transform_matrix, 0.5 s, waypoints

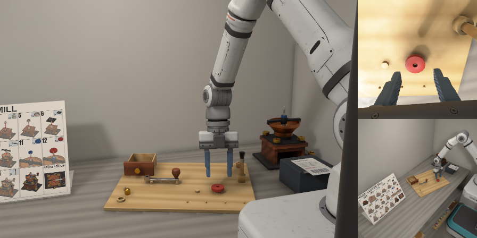R 499 116 71, -19 5 -98, -27 -96 0, 50. Base. Camera -391 449 488, 94 -23 -26, -25 -97 -3
matrix: 0.944 -0.267 -0.195 0.499 -0.262 -0.964 0.052 0.116 -0.202 0.002 -0.979 0.071; gripper: 0.050
base: 0.000 0.000 0.000

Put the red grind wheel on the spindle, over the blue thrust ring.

matrix: 0.944 -0.267 -0.193 0.497 -0.261 -0.964 0.056 0.120 -0.201 -0.003 -0.980 0.034
